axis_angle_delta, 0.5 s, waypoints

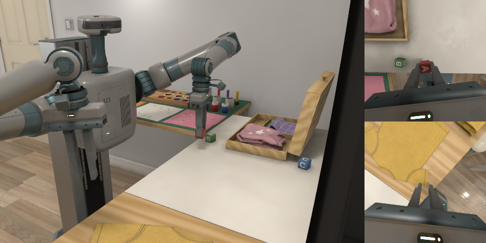R 434 -445 182, 8 1 -100, -86 -50 -7, 24. L 421 155 83, 1 0 -100, 17 -99 0, 33. Base. Camera 980 -897 549, -49 80 -33, 85 52 -1

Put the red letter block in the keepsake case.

right position: 0.0 0.1 0.0
left position: 4.5 19.2 2.8; rotation: 0.05 0.00 -1.00 3.9; gripper: 2.3
